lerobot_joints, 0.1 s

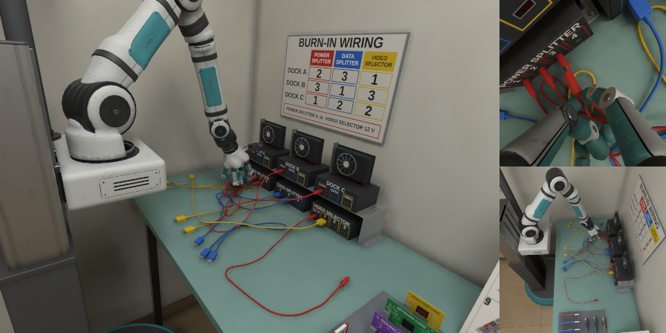R joints -19 35 127 44 -13 153, 560 127 856, 49 -1 -87, -87 -1 -49, 39, tips 0 28 100, 8 -2 147, 16 22 108, -16 22 109, -8 -2 147. Torso joints 713. Base. Camera -43 -704 1305, 56 75 -36, 81 -58 6
{"j1.pos": -18.6, "j2.pos": 34.8, "j3.pos": 127.0, "j4.pos": 43.8, "j5.pos": -13.4, "j6.pos": 152.9, "grip.pos": 25, "thumb_x.pos": 0.0, "thumb_y.pos": 28.0, "thumb_z.pos": 99.9, "index_x.pos": 8.1, "index_y.pos": -1.7, "index_z.pos": 146.8, "middle_x.pos": 15.8, "middle_y.pos": 22.1, "middle_z.pos": 108.2, "ring_x.pos": -16.3, "ring_y.pos": 21.9, "ring_z.pos": 108.6, "little_x.pos": -7.8, "little_y.pos": -1.7, "little_z.pos": 146.6, "t1.pos": 712.9, "forward.pos": 0.0, "left.pos": 0.0, "turn_left.pos": 0.0}

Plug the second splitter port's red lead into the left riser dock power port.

{"j1.pos": -22.9, "j2.pos": 31.5, "j3.pos": 126.5, "j4.pos": 65.1, "j5.pos": -12.3, "j6.pos": 135.1, "grip.pos": 25, "thumb_x.pos": 0.0, "thumb_y.pos": 28.1, "thumb_z.pos": 99.8, "index_x.pos": -11.6, "index_y.pos": 0.0, "index_z.pos": 134.0, "middle_x.pos": 15.7, "middle_y.pos": 22.1, "middle_z.pos": 108.2, "ring_x.pos": -16.3, "ring_y.pos": 22.0, "ring_z.pos": 108.6, "little_x.pos": 11.7, "little_y.pos": 0.1, "little_z.pos": 133.9, "t1.pos": 712.9, "forward.pos": 0.0, "left.pos": 0.0, "turn_left.pos": 0.0}
